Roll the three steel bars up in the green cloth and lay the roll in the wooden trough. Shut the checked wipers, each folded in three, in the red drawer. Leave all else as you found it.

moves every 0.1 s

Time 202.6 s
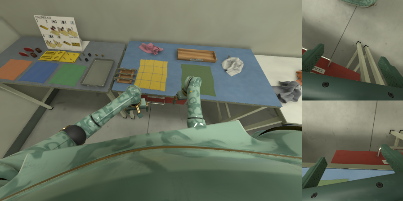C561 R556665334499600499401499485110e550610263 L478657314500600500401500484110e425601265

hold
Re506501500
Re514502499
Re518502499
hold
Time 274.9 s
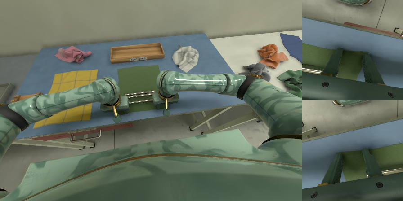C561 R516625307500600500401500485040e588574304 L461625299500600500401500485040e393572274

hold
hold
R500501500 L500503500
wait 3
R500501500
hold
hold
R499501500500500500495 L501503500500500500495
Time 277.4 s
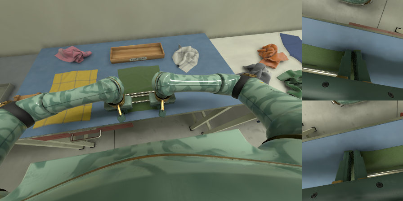C561 R512626306501600500401501484008e584575305 L465625300500600501401500485008e397573277

L502502499
R499501500
hold
L500502500
hold
R500500500 L500501500
R500498500499501500500 L500499500
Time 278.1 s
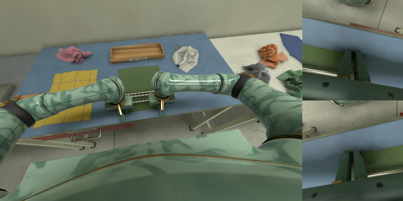C561 R512626306500600500401501484008e584575305 L465625300500600500401500485008e397573277

R499495501 L500495501499500499500e500500500
R499491502499500500500 L499492502498500499500e500497501
R500490502498499500500 L499491502e500494503
R500490503498500500500 L499490503498500500500e500493505
R499490504498500500500 L499490504498500500500
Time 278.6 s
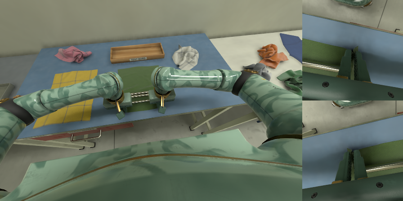C561 R512622307501600498401500484008e584572307 L465622301501600498401500485008e397571278

R499491504498500500500 L499491504498500500500
R499492504497500499500 L499492504497500500500
R500493505497500499500 L500493505496500499500
R499494506496500499500 L500494506496499499500
R499495507496500499500 L499494507496500500500
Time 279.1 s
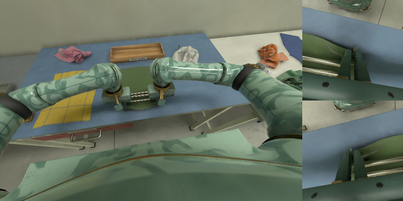C561 R511618310501600493401500485008e582568310 L465617304502600492401500485008e397567281

R499495507495500499500 L498495508495500500500
R499495508495500499500 L499495508495500499500
R499496509494500499500 L499496508495500499500
R499497508494500500500 L498497508494500499500
R498498508495500500500 L499498508494500499500
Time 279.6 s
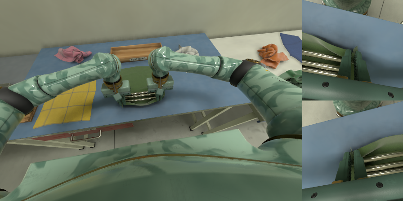C561 R511615315503598481401500485008e580565312 L464615309503598481401500484008e399564284

R498499508495500499500 L499499508495500499500
R499499509495500499500 L499499508495500499500
R499500509495500499500 L498499509495500499500
R499500509495500499500 L498500510495500499500
R499500509495500499500e491501501 L499500509495500499500
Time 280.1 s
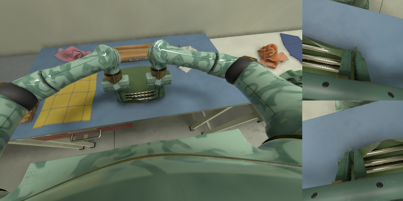C561 R510615320505596471401500485008e576563314 L463615314505596471401500485008e402563286

R499499509494500499500 L499500509495500499500
R499500508494500499500 L499500508495500500500
R499500509495500499500 L499500508494500500500
R498501509495500499500 L498500509494500499500
R498502509494500499500 L498501510494500499500
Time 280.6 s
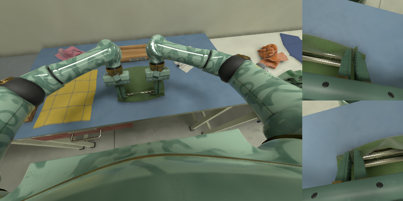C561 R509615325506592461401500485008e571563315 L462615319506592461401500485008e407561290

R499502509493500499500 L498502510493500499500
R499502510493500499500 L499503510493500499500
R499502510493500499500 L499503509493500499500
R498502509493500499500 L498503508493500499500
R498503507494500499500 L498502508494500500500
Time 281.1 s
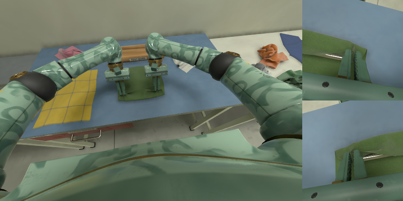C561 R508617330508585448401500485007e562561316 L461617324508585448401500485008e416560294

R499502506496500499500 L499502506496500500500
R500501504497500499500 L500501504498500499500
R500500502 L500500502499500500500
L500500500499500500500
hold
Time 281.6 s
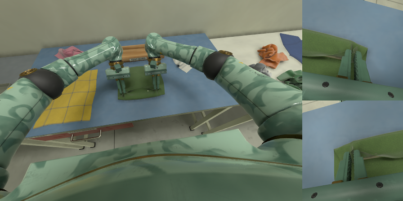C561 R508618332509582444401500485007e557561316 L461617326509582444401500485008e420560296

hold
hold
hold
R500501501498500500500 L500500501499500500500
R500502502497500500500 L499501502497500500500
R500502504496500499500 L499502504496500500500
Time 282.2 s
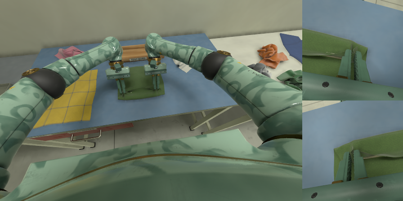C561 R508618333509581442401500485007e555561316 L461618327509581442401500485008e422560296

R500502505495500499500 L499502505495500499500
R500502505495500499500 L498502504495500499500
R500502505496500499500 L498502504496500500500
R500502504497500499500 L499502503497500500500
R500501502498500499500 L500501502498500500500
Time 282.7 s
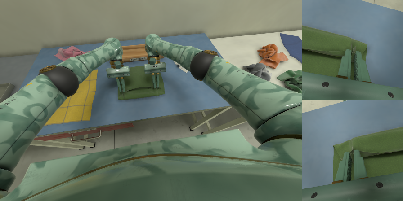C561 R508620336510575435401500485007e544560315 L460619329510575435401500484008e433559298

hold
hold
L500500500500500500500
hold
L500499499
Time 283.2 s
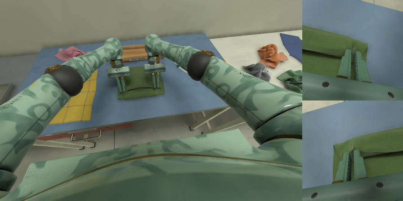C561 R508620336510575434401501485007e542559315 L460619330510574434401500484008e436559299

hold
hold
hold
R500500500499500500505
R501500500 L498500500500500500504
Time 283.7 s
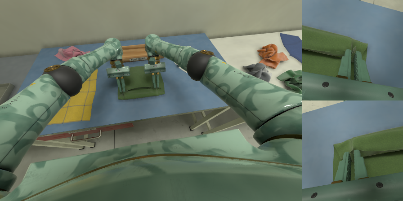C561 R508620336510575434401501485009e541559314 L460619329510575434401500484008e435559298

R503499500500500500512 L497500500500500500516
R505499501 L496499499
R505500501500500501512 L495499499500500500512
R504500501 L495500500
R503499502 L496500501
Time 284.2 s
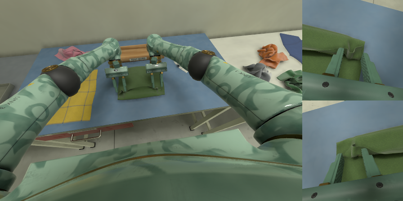C561 R510620337510574434401500485037e543559315 L458619330511574434401500484036e434559298

R503498503501500500500 L498499502
R501498504 L498498503501500500500
R501497505502500500500 L498497505503500500500
R499496506504500500503 L497496507504500501503
R499495508505500500500 L498495507504500501500
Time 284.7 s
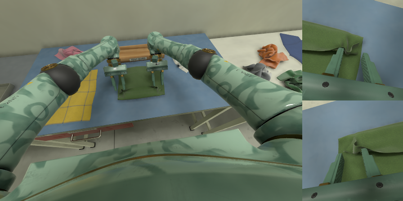C561 R510619339510577436401500485040e543558315 L456618332510577437401500484039e434558299

R500495509505500501500 L499495508505500501500
R500494509505500501500 L498494509506500501500
R500494509506500501500 L497494509506500501500
R500493510508500501500 L497494509507500501500
R500492511509500502500 L497493510509500501500
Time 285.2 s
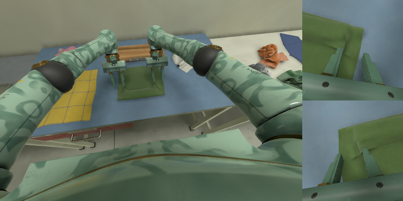C561 R510616345509583446401501485040e547556317 L455615337509583445401500484039e430555299

R500491512511500502500 L496491512512500501500
R501490513514500502500 L496490513514500502500
R501489514515500503500 L496489513514500502500
R501489514515500503500 L497489513514500502500
R501490513514500502500 L497490512514500502500e483501495
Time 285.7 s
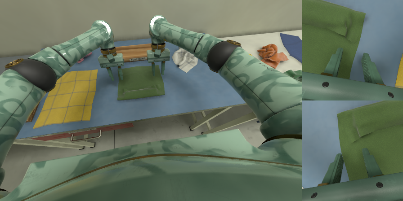C561 R511611352505594466401500485040e559554319 L453611344506594465401500484039e418553297

R500491511512500502500 L497491510513500502500
R500493508509500502500 L498494507509500501500
R501495505506500501500 L499495505506500501500
hold
hold
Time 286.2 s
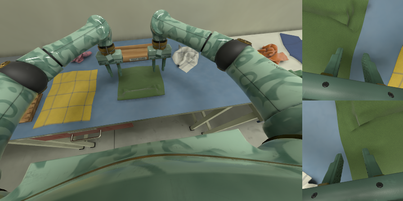C561 R511607357503598483401500485040e564553319 L452607348503599483401500485039e413553295

L499500500
hold
R500500501501500500500 L500500501501500500500
R499502508504500500500 L500502508504500501500
R497505516507500501500 L499504516507500501500
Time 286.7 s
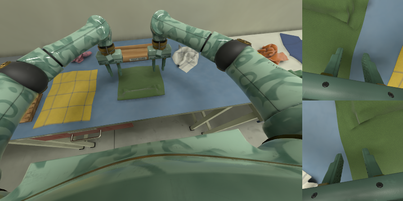C561 R511608358503599484401500485040e564553319 L452607349503599484401500484039e414553296

R496507523510500502500 L499507524509500501500
R495508528512500502500 L499509529512500502500
R495509530513500502500 L499510532514500502500
R494510531514499502500 L498510533514501502500
R494510530513499502500 L498510532513500502500
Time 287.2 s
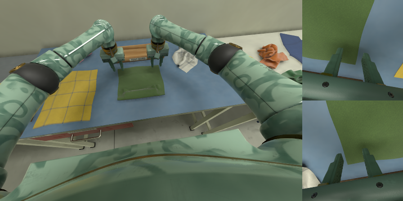C561 R508613373499600506401500485040e559556318 L451613366499600506401500485039e420556297

R496511527512500502500 L499510529512500502500
R497510521509500502500 L500510522509500502500
R498510515506500501500 L500510515506500501500
R498509509 L500510509
R499509505502500500500 L500509505502500500500
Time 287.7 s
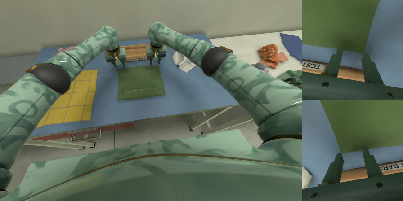C561 R507619383497598519401500485040e554558317 L450618377497598519401500484039e428557298

R499510503 L500509503
R500510502 L501510502
R500509501 L501510502
R500508501 L500508501
R500506501 L500505500
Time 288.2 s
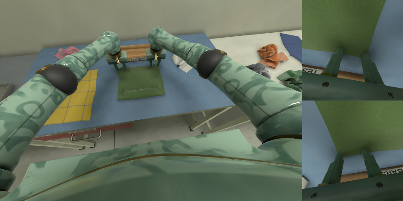C561 R506624385497598520401500485040e551560316 L451624378497598520401500485039e432558298

R500504500 L500503500
L500502500
hold
hold
R500501500
hold
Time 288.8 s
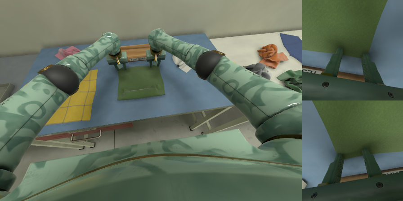C561 R506626385497598521401500484040e550560316 L451625379497598521401500484039e433559299

R500501500
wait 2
R499501500500500500496 L501501500500500500496
R498501500500500500490 L502501500500500500491
R497501500 L502501500
R497501499500500500496 L502501500500500500495
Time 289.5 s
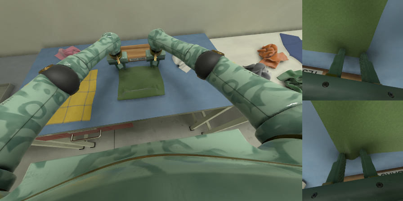C561 R506626385497598521401500485029e549560316 L451625379497598521401500484030e433558299

L503501500
R498501499500500500495 L503501500500500500495
R497501499 L503501500
R497501500500500500495 L502501500500500500495
R498501500 L502501500
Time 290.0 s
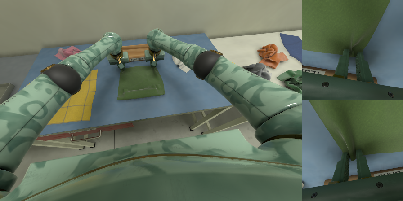C561 R504626385497598521401500485016e548560316 L452625379497598521401500484015e435558299

R498501499500500500495 L503501500500500500495
R497501499 L503501500
R498501499500500500497 L502501500500500500497
R497501499 L502501500
L503501500499500500495
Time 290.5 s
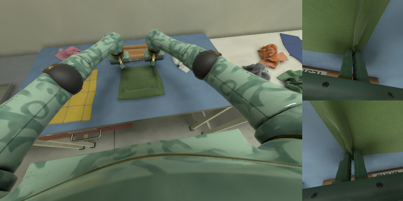C561 R503626385497598521401500485008e547560316 L453625379496598521401500484004e436558299

R497501499 L503501500
L503501500500500499500
R498501500
hold
L501501499500500500500
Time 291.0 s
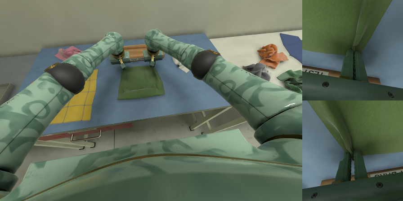C561 R502626385497598521401500485008e546559316 L454625379497598521401500484002e438558299

hold
L500501500
hold
hold
R500496499 L500496499
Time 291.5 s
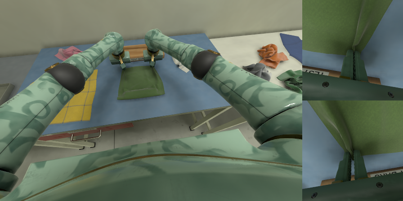C561 R502626385497598521401500485008e545559316 L454625379497598521401500485002e438558299

R500489498 L500490498
R500482496 L499483496501500500500
R500479494501500500500 L500479494
R500477494 L500479493501500500500
R500477493501500501500 L501478492
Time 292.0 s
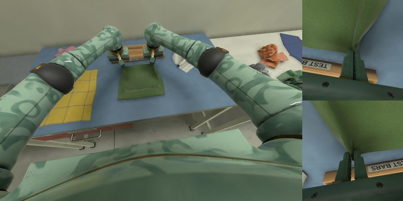C561 R502618383497598522401501485008e552558317 L454617378497597522401500485002e428557298

R501477490501500501500 L502477490501500500500e481493498
R503476487501500500500 L502477488e480492498
R502476484501500500500 L502477484501500500500
R502478483502500500500 L502477483501500500500
R502481486 L502481486501500500500
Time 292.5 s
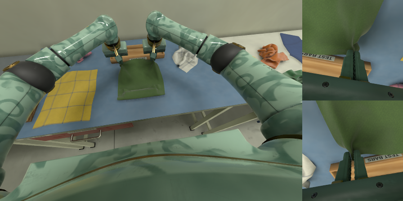C561 R503605377496597524401500485008e563555318 L455604371496597525401500484002e417553296

R502487490 L502487490
R501494495500500500500 L501494494
L500498498
R500500499
hold
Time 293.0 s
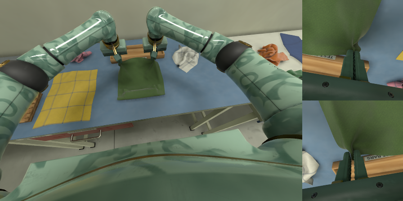C561 R503600373496597526401500485008e565554318 L456600367496597525401500484002e414552296

hold
hold
hold
R501494494 L501494494
R502488488 L501488488
R503484483 L501484483
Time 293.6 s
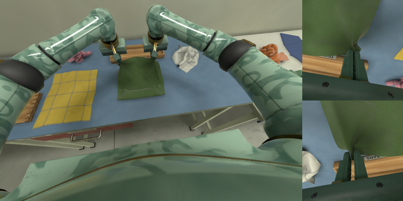C561 R504597370496597526401500485008e567553318 L456596364496597526401500484002e412551295

R503482480 L502483480
R503483478 L503483478
R504485477 L503484477
R504487477 L503487477
R504490477 L503490477
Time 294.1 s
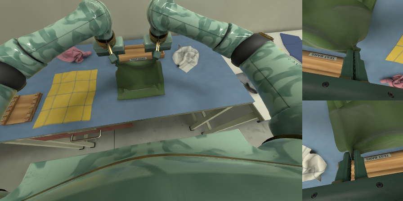C561 R506589359496596526401500485008e574548319 L458589353496596526401500485002e405547293

R504492476 L504491477
R504492476 L503492476
R503493475 L504492475
R503494475499500500500 L504494475
R504495475 L504496475
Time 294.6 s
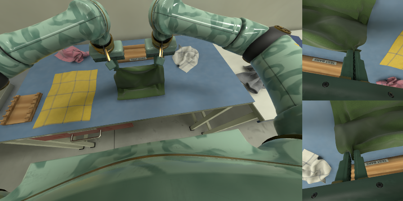C561 R508585345496596526401500485008e580544318 L460584339496596526401500485002e400543291

R505497474 L504497475
R504500473 L504500474500500500500
R504502473500500500500 L504502473
R504505472501500500500 L504504472501500500500e495501496
R504507472502500500500 L505507471502500501500e496503497
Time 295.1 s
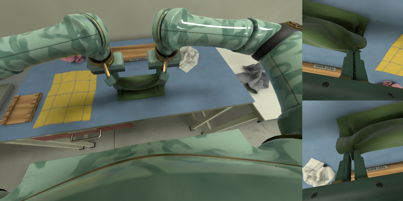C561 R510586330496596528401500485008e584542317 L462586324496596528401500484002e396541288

R504509472502500500500 L505509471502500501500e498503498
R505510472502500500500 L504510473502500500500
R504511474e502507499 L504510475
R503511476500500501500 L504511476500500500500
R503513478 L503512478
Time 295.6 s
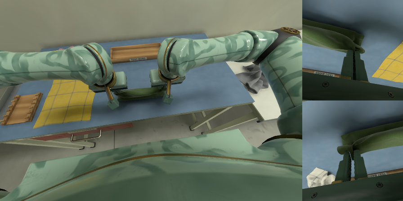C561 R512592316495595530401500485008e585544316 L464592310495595530401500484002e395543288

R504513480500500500500 L503514479
R503515481 L503515481
R502516482 L503516482
R502517483 L503517483
R503517484 L503517485
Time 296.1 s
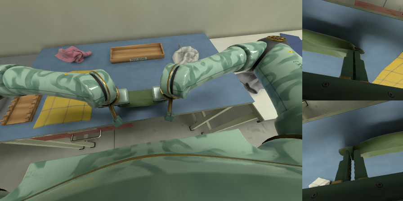C561 R514601307495595531401500485008e584549316 L466600301495595530401500484002e396548288

R503517486 L502516486
R502516488 L502516487e503517497
R501516489 L502517488
R502517489e499518495 L502517489
R502516490e500518494 L501516490
